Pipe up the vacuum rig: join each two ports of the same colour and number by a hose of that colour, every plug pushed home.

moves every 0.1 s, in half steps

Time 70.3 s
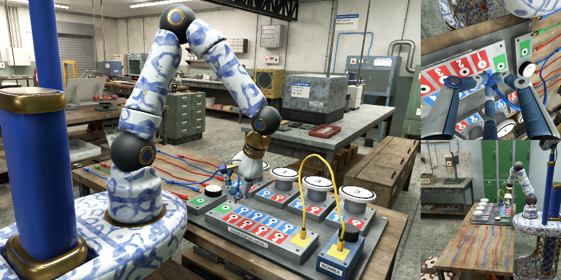C516 R523596453482592534497465594010t500485643i511504645m488504645e478481454

R579512478538526478500
R582516481536524480500
R583520485533522481500
R572522492527516486500
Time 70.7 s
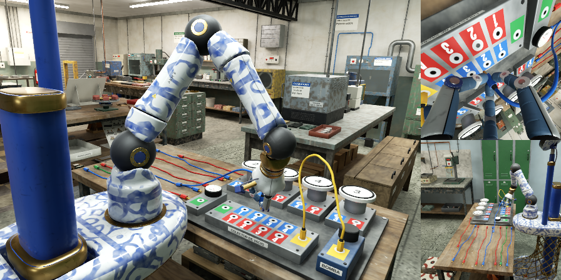C516 R541600450502582557505443582010t500485643i511504645m488504645e494487449

R558524495517512493500i473488481
R536522502509506497500e542532503
R519518505
hold
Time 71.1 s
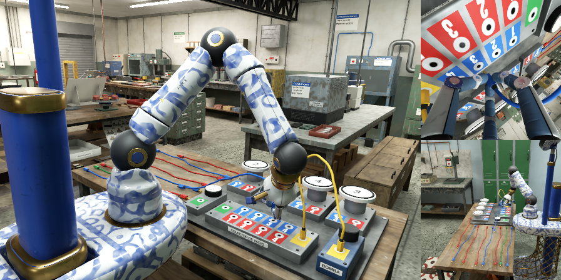C516 R548604450505579561507438578010t500485643i511504645m488504645e504494449

hold
hold
R500500500
hold
